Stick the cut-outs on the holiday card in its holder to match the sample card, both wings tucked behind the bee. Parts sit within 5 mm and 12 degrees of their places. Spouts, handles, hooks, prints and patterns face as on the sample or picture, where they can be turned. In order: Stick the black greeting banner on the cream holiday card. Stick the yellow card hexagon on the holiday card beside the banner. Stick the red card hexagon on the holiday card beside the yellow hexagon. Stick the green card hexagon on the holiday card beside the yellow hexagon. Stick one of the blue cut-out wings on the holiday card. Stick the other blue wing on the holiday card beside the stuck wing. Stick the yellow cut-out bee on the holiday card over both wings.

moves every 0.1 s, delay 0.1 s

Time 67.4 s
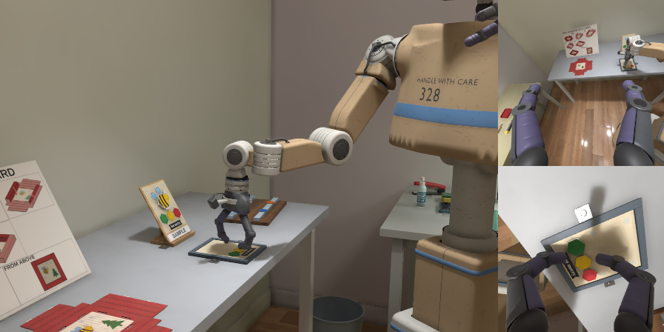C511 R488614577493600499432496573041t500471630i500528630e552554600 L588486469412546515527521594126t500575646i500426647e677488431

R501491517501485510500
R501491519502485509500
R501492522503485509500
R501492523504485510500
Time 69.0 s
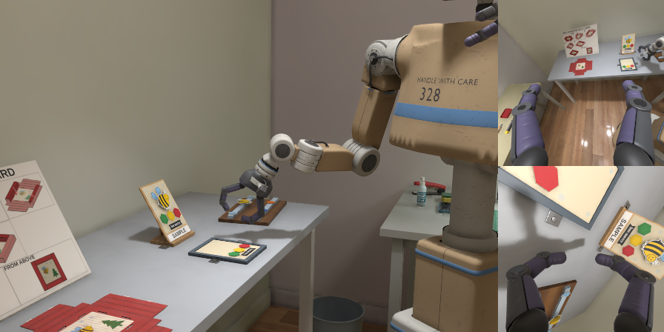C511 R487604615444582509418446481041t500471630i500528630e579567638 L588486469413546515527521594126t500575646i500426647e677488431

R500500523511488495500
R499500523510488493500
R499500524509488490500
R498500524508488489500
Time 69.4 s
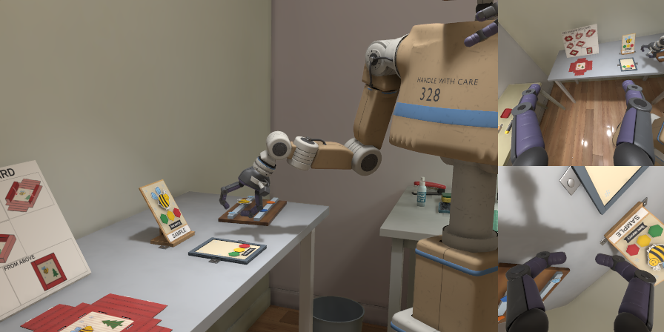C511 R486605625449585512419458458041t500471630i500528630e579567637 L588486469413546514527521594126t500575646i500426647e677488431

R499501523508488489500
R499502523507487488500
R499501524505487488500
R499501523504487488500
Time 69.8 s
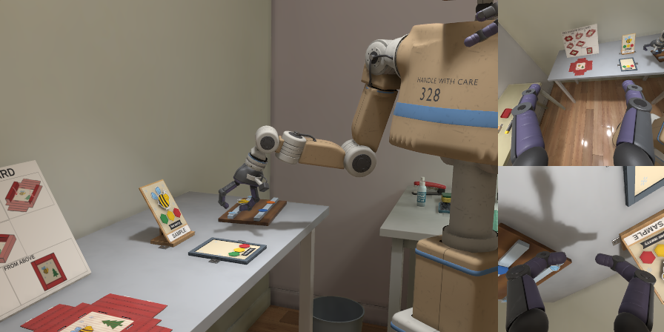C511 R486606634461591513423475441041t500471630i500528630e575567633 L588486469413546514527521594126t500575646i500426647e677488431

R499502523504486488500
R498502524503486489500
R498502524502486489500
R499502522501485489500
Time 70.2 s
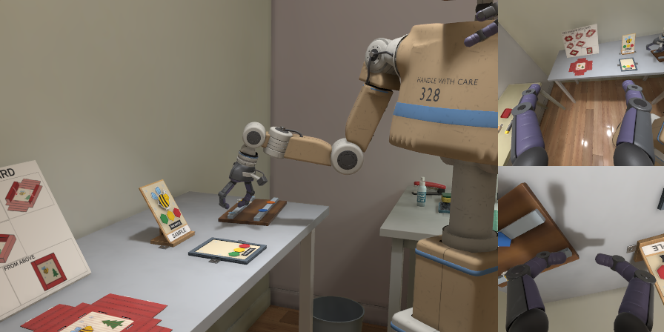C511 R485607645476597511436493423041t500471630i500528630e564564631 L588486469412546514527521594126t500575646i500426647e677488431

R499502520500485490500
R499502517499486490500
R499501515498485491500
R500501513497486492500
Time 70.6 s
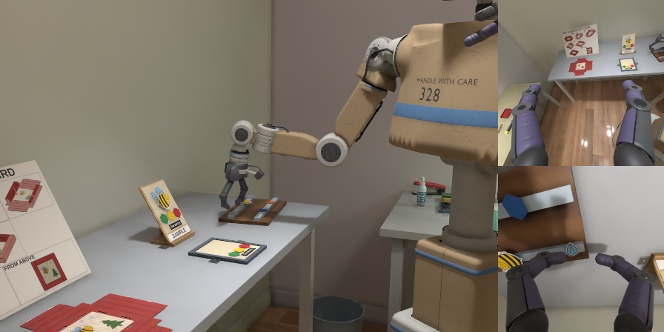C511 R485609652488599507452500412041t500471630i500528630e557560633 L588486469412546514527521594126t500575646i500426647e677488431

R500502510497488493500
R500502507498490494500
R501501504498494497500
R501500503499497498500
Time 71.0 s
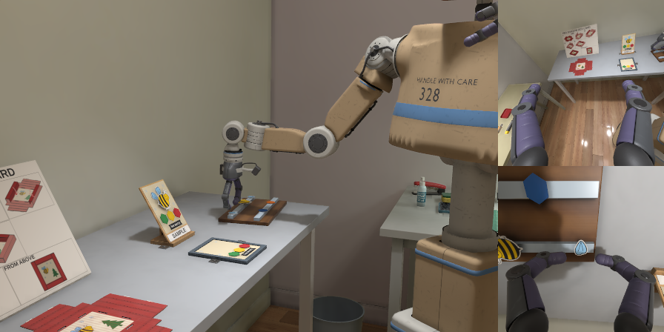C511 R485610656499600501470501405041t500471630i500528630e550555636 L588486469413546514527521594126t500575646i500426647e677488431

hold
hold
hold
hold
hold
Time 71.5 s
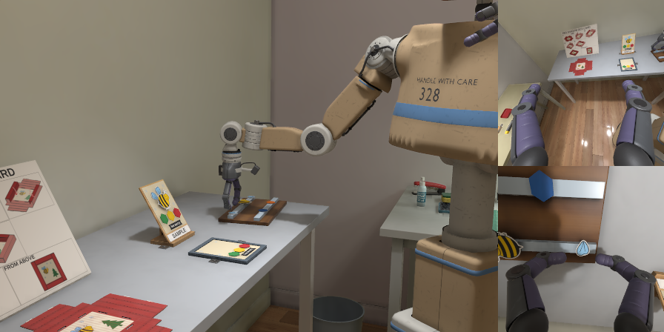C511 R485611657501600500473500404041t500471630i500528630e549554637 L588486469413546514527521594126t500575646i500426647e677488431

hold
hold
R501499499
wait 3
R501505499t500505500i500495500
R501510498
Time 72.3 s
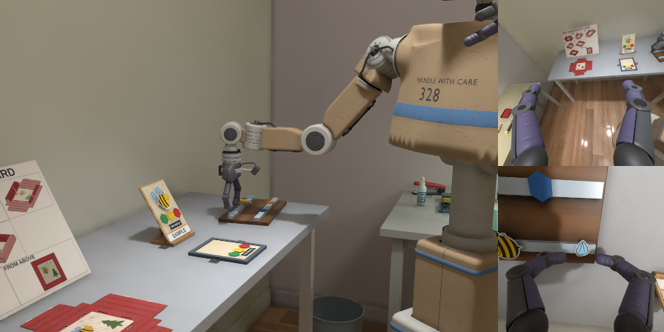C511 R485611656500600500473500404041t500471630i500528630e549554637 L588486469413546514527521594126t500575646i500426647e677488431

R500510498t500504500i500495500
R501506499t500503500i500495500
R501502500i500495500
Rt500497500i500495500
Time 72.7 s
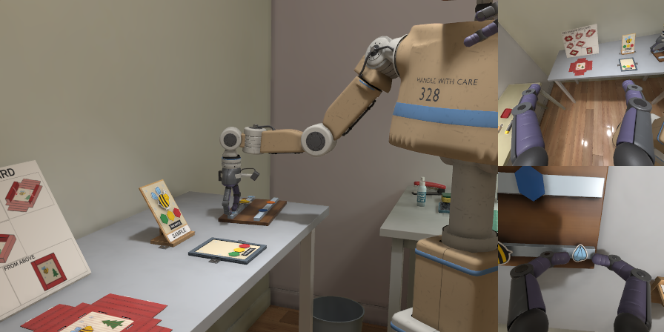C511 R485615656501600500473501404030t500476630i500523630e549554637 L588486469413546514527521594126t500575646i500426647e677488431

Ri500495500
Ri500495500
Ri500495500
Ri500495500
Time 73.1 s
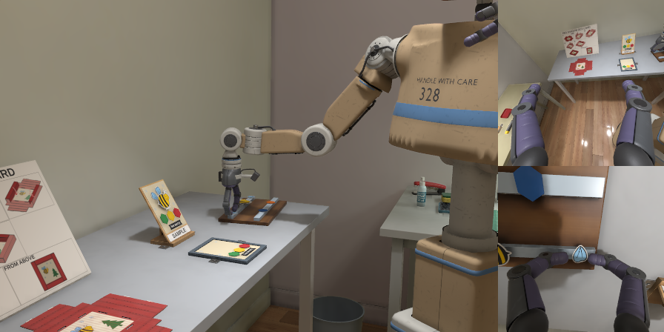C511 R485615656501600500473500404026t500473630i500516630e549554637 L588486469413546514527521594126t500575646i500426647e677488431

Rt500503500i500499500
Rt500505499i500498498
hold
Rt500504500i500497499
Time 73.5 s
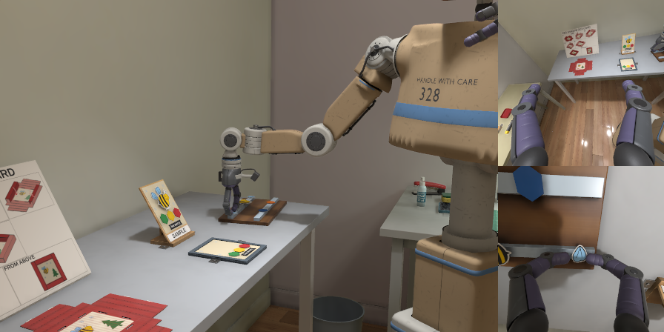C511 R485615655500600500473500404021t500477629i500515630e549554637 L588486469413546514527521594126t500575646i500426647e677488431

R501499501t500502500
hold
hold
hold
R501499501501500505500
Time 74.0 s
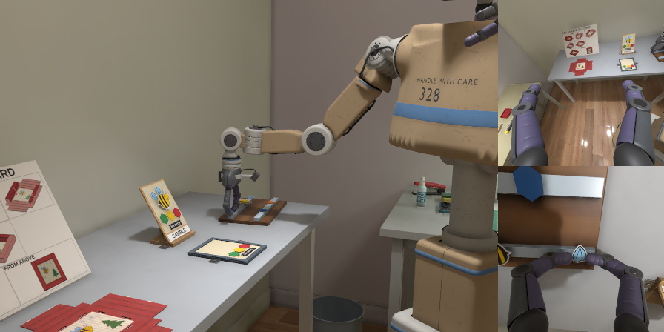C511 R485615655500600500473500404018t500480629i500514630e549554637 L588486469413546514527521594126t500575646i500426647e677488431

R502498501503500510500
R503497500503500511500
R503497500503500511500
R501495500503500510500
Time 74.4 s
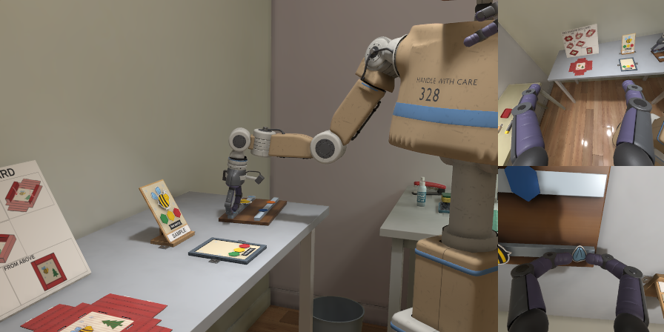C511 R485615656487599504473500404018t500480629i500514631e556559635 L588486469413546514527521594126t500575646i500426647e677488431

R501494500502500509500
R502492500502500508500
R502491500501500505500
R501493500501500502500
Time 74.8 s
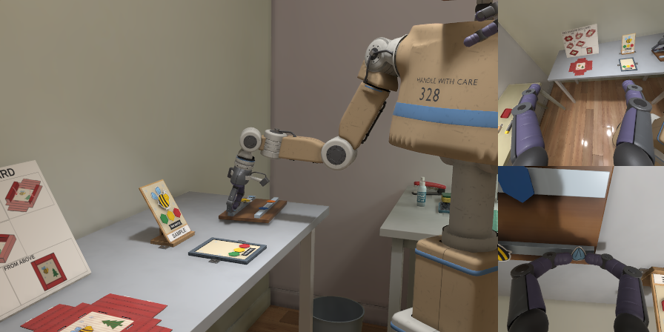C511 R485612656474596508472500404018t500479629i500513631e564563632 L588486469413546514527521594126t500575646i500426647e677488431

Rt500502500i500496498
hold
Rt500505501i500497501
Rt500505501i500497502
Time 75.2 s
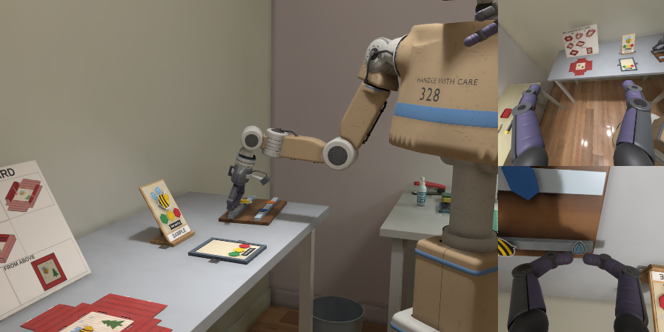C511 R485612656474596508473501404013t500481629i500510629e564563633 L588486469413546514527521594126t500575646i500426647e677488431

Rt500505500i500497501
Rt500505500i500495500
Rt500505500i500496500
R501499500499500499500t500495500i500511500
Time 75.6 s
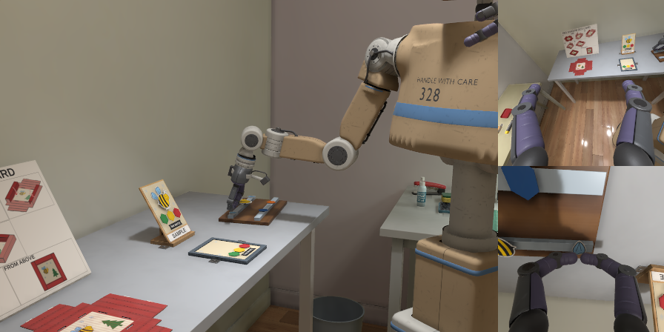C511 R485612656474596508473501404000t500489630i500505631e564563633 L588486469413546514527521594126t500575646i500426647e677488431

R500497501497500492500t500488501i500517500
R499494501496500486500
R498495501495500483500
R499497501495500484500
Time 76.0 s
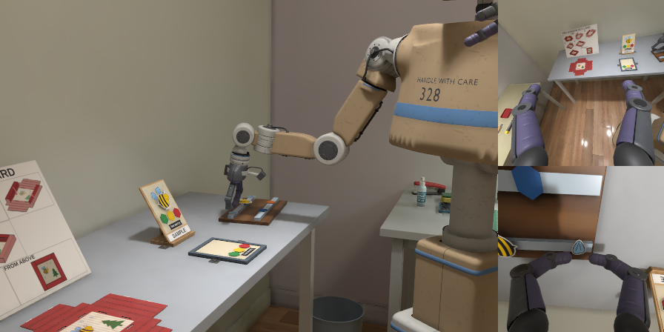C511 R484611655491600503473500404027t500477631i500521631e553558634 L588486469412546514527521594126t500575646i500426647e677488431

R501498502497500490500t500500499
hold
hold
hold
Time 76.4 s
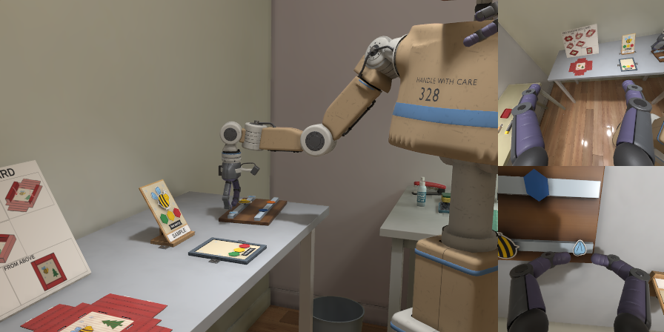C511 R485611656500600500473500404029t500477630i500522631e549554636 L588486469413546514527521594126t500575646i500426647e677488431

hold
hold
R501505501
R501511502
R501510502
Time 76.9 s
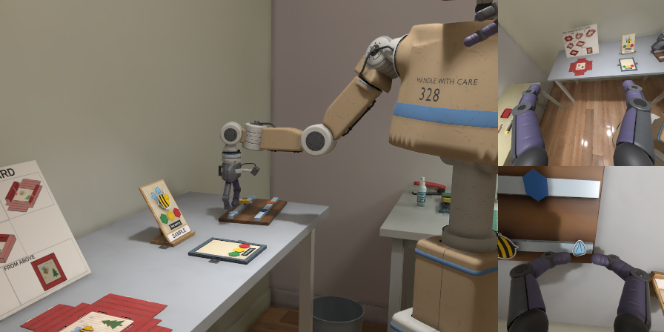C511 R485612656500600500473500404029t500477630i500522631e549554636 L588486469413546514527521594126t500575646i500426647e677488431

R502506501
R501502500
R501500500
hold
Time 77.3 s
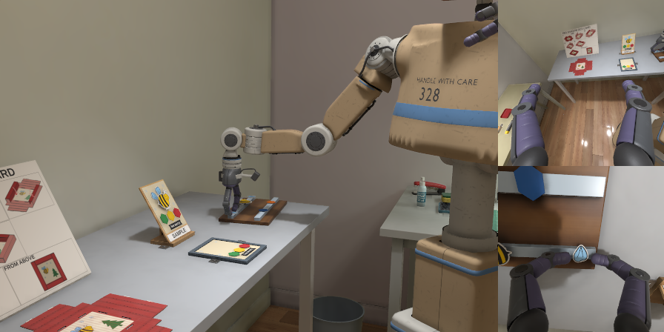C511 R485615656500600500473500404029t500477630i500522631e549554637 L588486469413546514527521594126t500575646i500426647e677488431

hold
Rt500505500i500495500
hold
Rt500505500i500495500
Ri500495500
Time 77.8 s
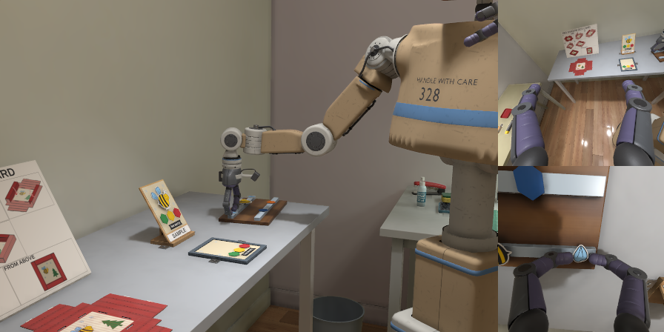C511 R485615656500600500473500404020t500481630i500518631e549554637 L588486469413546514527521594126t500575646i500426647e677488431

Rt500497500i500495500
Rt500498500i500499500
Rt500500499i500497498
hold
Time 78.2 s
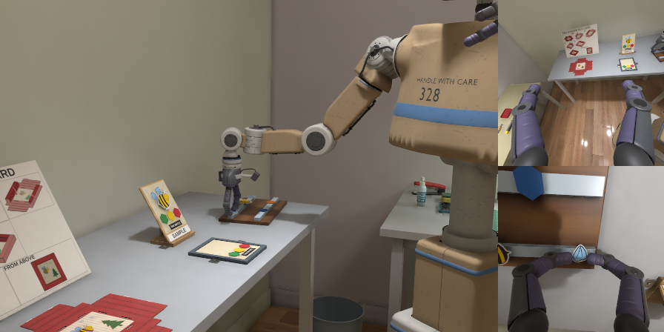C511 R485615656500600500473500404018t500481630i500515630e549554637 L588486469413546514527521594126t500575646i500426647e677488431

Rt500503499i500497498
Ri500497499
hold
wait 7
R501499500502500505500
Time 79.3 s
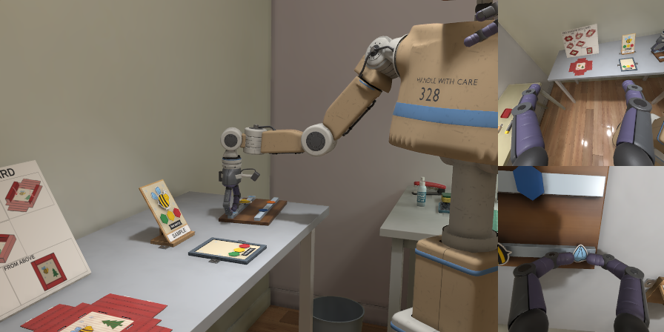C511 R485615656500600500473500404017t500482629i500515630e549554637 L588486469413546514527521594126t500575646i500426647e677488431

R502498500503500509500
R502497500503500511500
R502497500503500511500
R502496500503500510500
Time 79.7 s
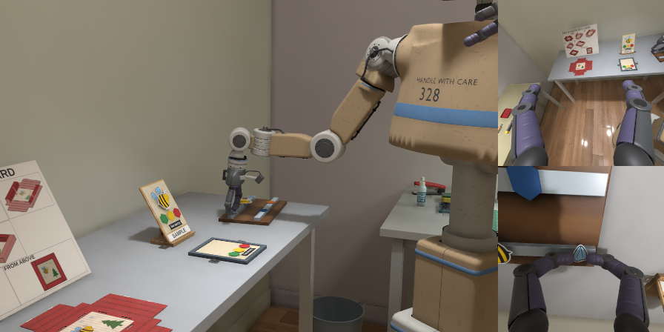C511 R485615656487599504473501404016t500482629i500515630e555559635 L588486469413546514527521594126t500575646i500426647e677488431

R502495500502500509500
R502493500502500508500
R501492500501500505500
R501494501501500503500
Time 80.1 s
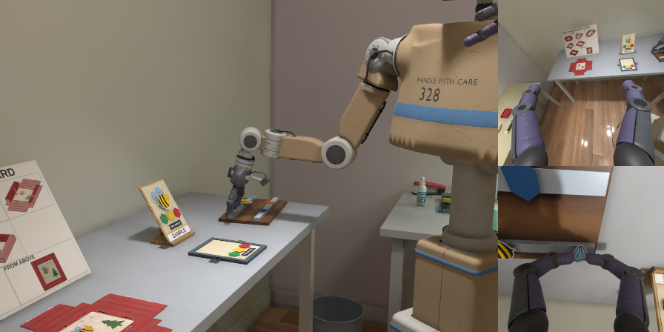C511 R485612656474596508472500404016t500482629i500515630e564563633 L588486469413546514527521594126t500575646i500426647e677488431

hold
R501499500500500500500
hold
R501498500
R500496498501499501500
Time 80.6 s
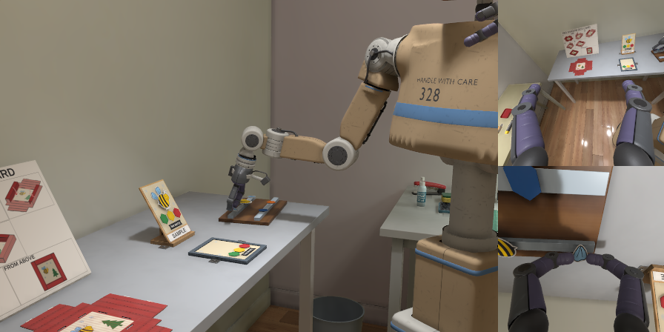C511 R485612656474596508472501404016t500482629i500515630e564563633 L588486469413546514527521594126t500575646i500426647e677488431

R500494494503497503500
R499493488505495504500
R498493481507493506500
R498493475507492507500
